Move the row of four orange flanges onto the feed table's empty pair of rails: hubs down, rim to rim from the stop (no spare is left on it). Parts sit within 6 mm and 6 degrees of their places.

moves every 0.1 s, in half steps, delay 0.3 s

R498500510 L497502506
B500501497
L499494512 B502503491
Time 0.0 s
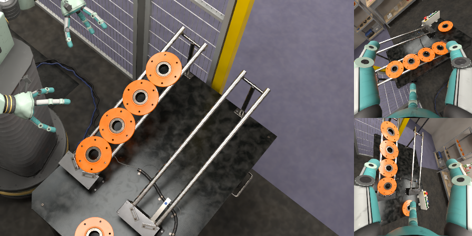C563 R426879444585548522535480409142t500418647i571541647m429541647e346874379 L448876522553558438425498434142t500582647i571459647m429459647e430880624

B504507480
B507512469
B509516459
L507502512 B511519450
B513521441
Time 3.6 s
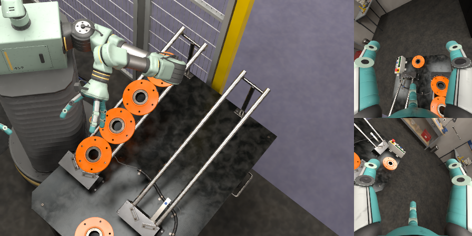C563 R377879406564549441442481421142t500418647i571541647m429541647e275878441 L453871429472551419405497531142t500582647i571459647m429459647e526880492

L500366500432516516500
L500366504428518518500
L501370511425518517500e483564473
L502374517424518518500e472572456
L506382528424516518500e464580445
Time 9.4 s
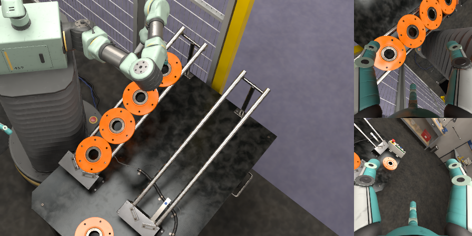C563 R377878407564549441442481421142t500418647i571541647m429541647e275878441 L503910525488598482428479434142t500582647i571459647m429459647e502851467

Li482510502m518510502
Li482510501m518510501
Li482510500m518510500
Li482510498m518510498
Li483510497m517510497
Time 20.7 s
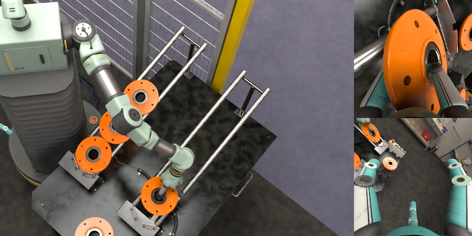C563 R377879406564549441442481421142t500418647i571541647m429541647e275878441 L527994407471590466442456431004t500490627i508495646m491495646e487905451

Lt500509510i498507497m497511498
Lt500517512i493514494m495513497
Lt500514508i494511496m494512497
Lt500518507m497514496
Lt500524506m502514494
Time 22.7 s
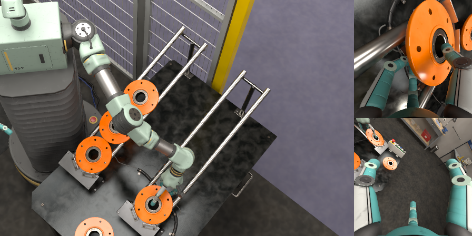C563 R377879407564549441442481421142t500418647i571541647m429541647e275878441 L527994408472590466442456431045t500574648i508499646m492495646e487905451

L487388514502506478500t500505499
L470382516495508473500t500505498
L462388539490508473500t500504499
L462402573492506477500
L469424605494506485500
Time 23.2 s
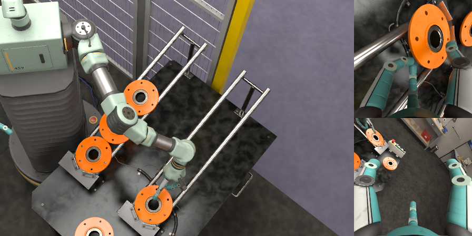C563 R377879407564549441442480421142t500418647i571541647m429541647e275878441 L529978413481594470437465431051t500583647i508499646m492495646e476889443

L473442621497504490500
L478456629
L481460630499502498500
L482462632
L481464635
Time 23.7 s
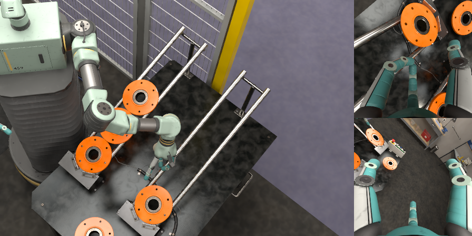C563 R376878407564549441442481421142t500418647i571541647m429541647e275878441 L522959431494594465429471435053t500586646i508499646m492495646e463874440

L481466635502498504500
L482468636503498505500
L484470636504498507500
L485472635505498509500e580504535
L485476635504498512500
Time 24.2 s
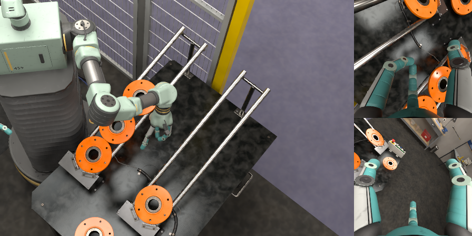C563 R376879407564549441442481421142t500418647i571541647m429541647e275878441 L517951460495593465429472435053t500586646i508499646m492495646e472867443

L486478636505496513500
L486482636506496515500
L486482636507494517500
L487484634508496519500
L489484628508496519500e590534576
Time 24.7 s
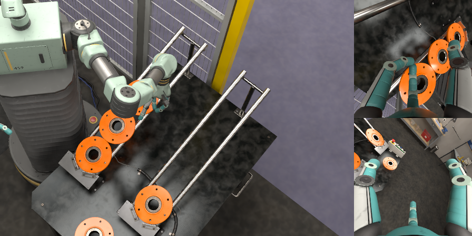C563 R377879407564549441442481421142t500418647i571541647m429541647e275878441 L514946490489594467433468433053t500586646i508499646m492495646e493868453

L491488607506496515500e572532568
L492490579504496512500e551524552
L494494544e525516525
Le507508510
hold
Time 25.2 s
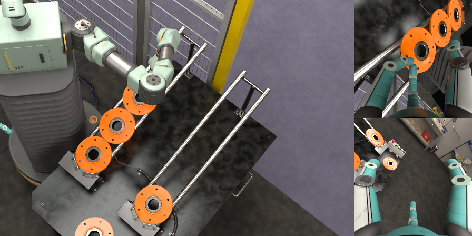C563 R377878407564549441442480421142t500418647i571541647m429541647e275878441 L511943517478593470440463429053t500586646i508499646m492495646e512874470

hold
hold
Li500498500
Li501497501
Li501497501
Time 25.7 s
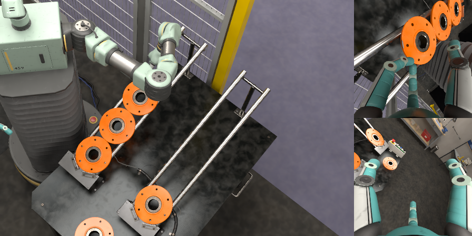C563 R377879406564549441442481421142t500418647i571541647m429541647e275878441 L511943521476593471441462429053t500586646i508499646m492495646e513875471

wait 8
L499498503
hold
hold
L502518508
L507538512
L512560518
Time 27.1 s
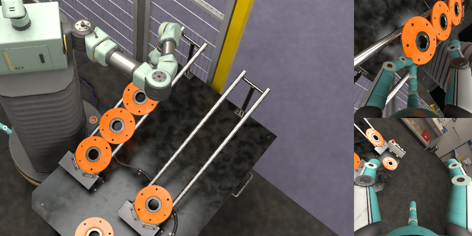C563 R377878407564549441442481421142t500418647i571541647m429541647e275878441 L511943521476593471441462429054t500586646i508496646m492495646e513875471

L515568519
L511572517498500501500
L505570509
L495564498497500504500
L486554487496500505500
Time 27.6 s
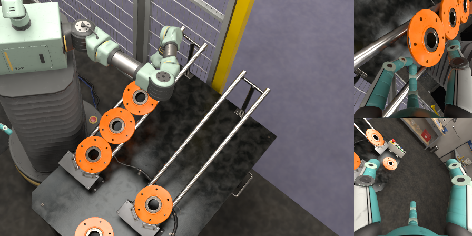C563 R377878407564549441442480421142t500418647i571541647m429541647e275878441 L513955524476592471441462429054t500586646i508496646m492495646e517882476

L477540478496500505500
L474528473495500503500e486520482
L472518472496500502500
L475512475496500502500
L482508483
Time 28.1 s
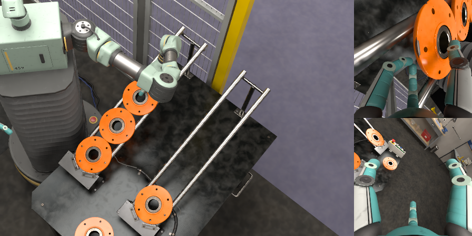C563 R377878407564549441442481421142t500418647i571541647m429541647e275878441 L510967521473591468442458430054t500586646i508496646m492495646e518888476

L492502493498500501500
hold
hold
Lt500497499
Lt500492502
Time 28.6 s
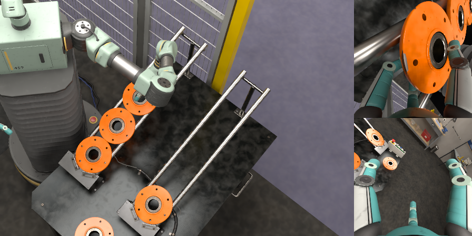C563 R377879407564549441442481421142t500418647i571541647m429541647e275878441 L507969517472590466443456431054t500586646i508496646m492495646e516890474

Lt500470508
Lt500469506
Lt500466503
Lt500466497
Lt500467494
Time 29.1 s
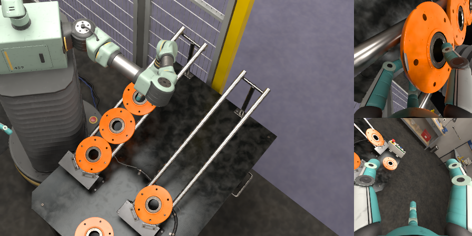C563 R377878407564549441442481421142t500418647i571541647m429541647e275878441 L507969517472590466443456431036t500560653i508496646m492495646e516890474

Lt500468491
Lt500469489m499501500
Lt500470487m499503499
Lt500471486i500505499m499506499
Lt500473483i499508497m500508498
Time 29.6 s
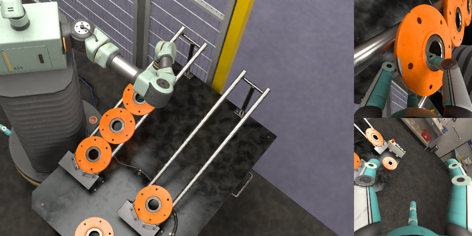C563 R376879406564549441442481421142t500418647i571541647m429541647e275878441 L506969515472590466442456431019t500530649i509493647m491493647e515890472

Lt500475481i498510496m502509498
L504492507t500477479i496511495m504509497
L501478502
L497460499t500482488i499501501m503501499
L492440493i498502501m504502498
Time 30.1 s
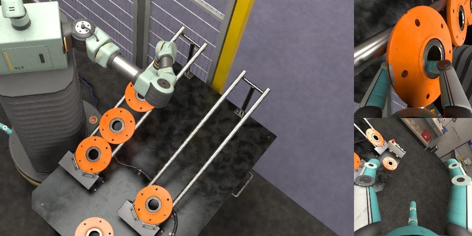C563 R377878407564549441442480421142t500418647i571541647m429541647e275878441 L507970517472590467442457431005t500508637i510494646m490494647e515890473

L485424490i496505501m505506498
L480408483t500487490i494512498m506513496
L476400481i493518494m506519494
L481390485i493520492m507519493
L482408487
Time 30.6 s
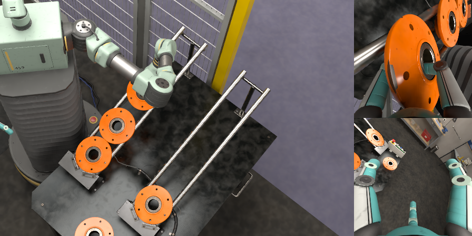C563 R377878407564549441442480421142t500418647i571541647m429541647e275878441 L505960514473590467442457430004t500499633i510488650m492489647e512883469

L491438496e484476488
Le493498495
Le498506496
Le499492503
Le499490503
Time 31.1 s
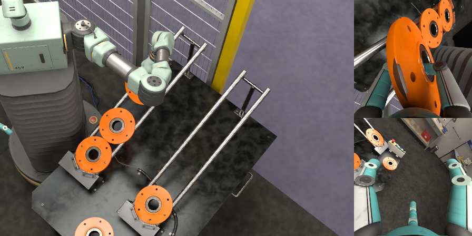C563 R377879407564549441442481421142t500418647i571541647m429541647e275878441 L502946511473590467442457430000t500498632i507494647m494493646e508875465

L496484505e500490504
Le499490503
Le499490503
L500486500e496490497
L508488482e484480486
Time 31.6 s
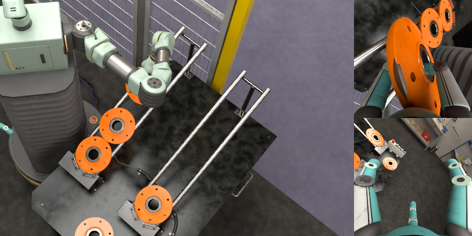C563 R377878407564549441442480421142t500418647i571541647m429541647e275878441 L503946511472590467443457431000t500498632i507494647m494493646e508875465

L519490456e466470475
L534496423e447462460
L543502398e438460456
L552502384e436458457
L552502380e444464467
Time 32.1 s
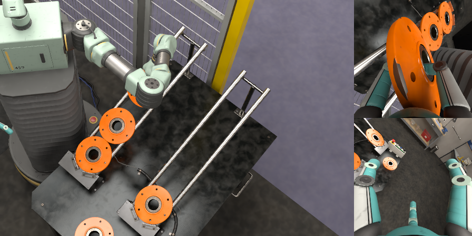C563 R377879407564549441442480421142t500418647i571541647m429541647e275878441 L506947504472590467443456431000t500498632i507494647m494493646e503873461

L553502383e452470473
L553500383e463478481
L555498382e473484487
L555496382e482490492
L555498382e491496496
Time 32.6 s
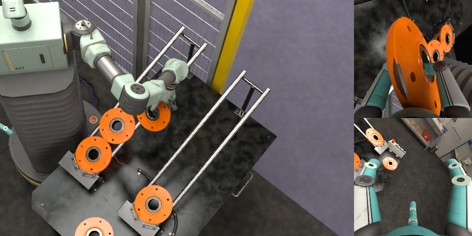C563 R377879406564549441442480421142t500418647i571541647m429541647e275878441 L518952478471590468443457430000t500498632i507494647m494493646e491867452

L555498382e502508499
L554498381e507514501
L555496382e519520506
L557502386e529528512
L557510395e540534520
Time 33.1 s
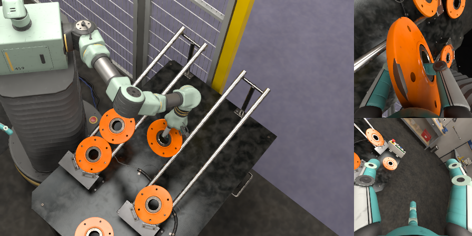C563 R377879406564549441442480421142t500418647i571541647m429541647e275878441 L530956451471590468443457430000t500498632i507494647m494493646e488869450

L554534422
L548552450
L537562485
L528556506
L518540517
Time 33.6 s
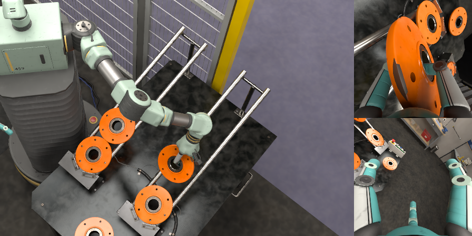C563 R377879406564549441442480421142t500418647i571541647m429541647e275878441 L542965429471590469442457430000t500498632i508494647m494493646e495879453

L512526518
L508518516
L508522516t500490492m496501500
L508526516t500490492m493496502
L508524514t500491492i496508496m492492503
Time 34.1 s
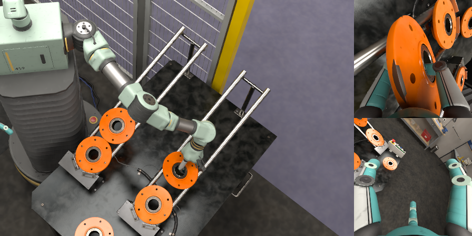C563 R377878407564549441442480421142t500418647i571541647m429541647e274878441 L546977430472590467442456431000t500495629i507499646m494498646e500891457

L504516512t500492491m494492502
Lt500491491i498508497m501498500
Lt500491491m504503499
hold
hold
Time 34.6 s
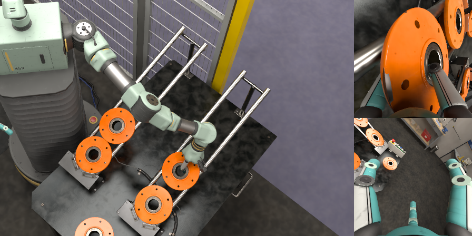C563 R377879406564549441442480421142t500418647i571541647m429541647e275878441 L548984432471589466443455431006t500489625i506500645m486490648e503897461

Lt500504506i504498502m502502500
Lt500514510i507496503
Lt500511505i509497503m503502499
Lt500517508i506501501m504503498
Lt500527511i501504498m505505496
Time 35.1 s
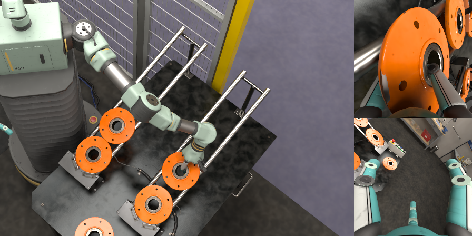C563 R377879406564549441442480421142t500418647i571541647m429541647e275878441 L548984432471590466443455431002t500496633i510495648m490494648e503897461

L498490505t500530512i494506496m505507495
Lt500531508i491506495m503508495
Lt500526501m501507497
Lt500526499m499505500
Lt500526497m497502503
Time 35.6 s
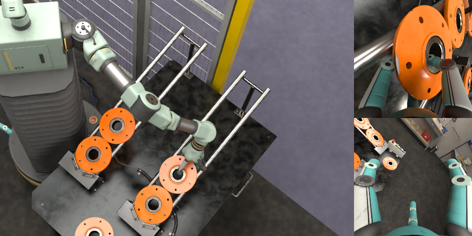C563 R377878407564549441442480421142t500418647i571541647m429541647e275878441 L548983432472590466443456431021t500537651i511497646m494497644e503897460

hold
hold
Lt500511499m501494500
L496494500t500511499m502491499
L504488512t500513498
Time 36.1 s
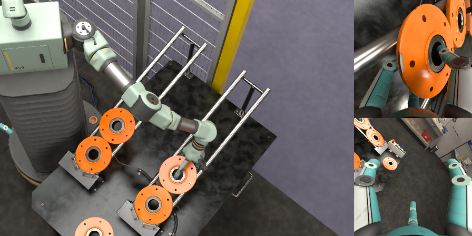C563 R377878407564549441442480421142t500418647i571541647m429541647e275878441 L549983433472590466443456431039t500565649i508499645m490498647e503897461

L516478526503502496500t500517495m500499500
L531466540506500494500t500517494m499504500
L536458547507500492500t500508497
L525438539506500490500t500503500
L509414525507502487500t500501500
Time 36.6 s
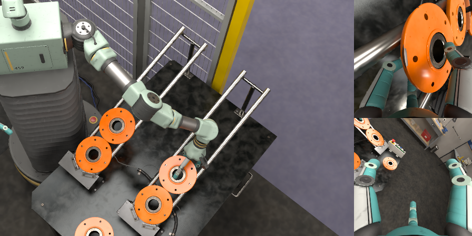C563 R377879406564549441442481421142t500418647i571541647m429541647e275878441 L551981436473591467442458430052t500583646i507499645m492492647e505895462

L482392509501504481500t500500501
L456386503497504477500
L422404507495500478500
L397430519497492486500
L376464532501484497500
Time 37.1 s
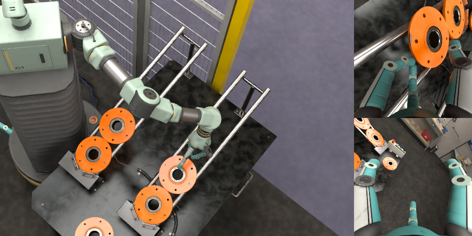C563 R377878407564549441442480421142t500418647i571541647m429541647e275878441 L552963441483594469437466430053t500586646i507501644m492495646e497880455

L371488539505478504500
L368502541505474509500
L368508541506474511500
L368506541506474511500
L369508543506476511500
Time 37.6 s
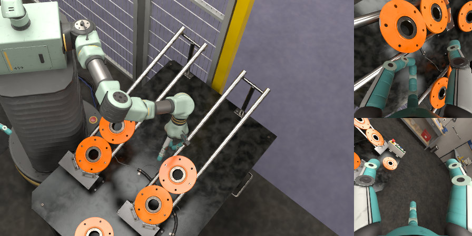C563 R376879407564549441442481421142t500418647i571541647m429541647e275878441 L527954447491594468444469423052t500586646i507501644m492495646e473868444

L370506542506474511500
L376506539506476511500
L397504532505480509500
L425502526504486507500
L460500514502492504500
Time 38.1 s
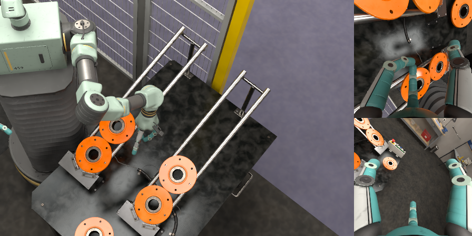C563 R376879407564549441442481421142t500418647i571541647m429541647e275878441 L498956455491595469463468413052t500586646i507501644m492495646e455863440

L484500508
hold
hold
hold
L501498502
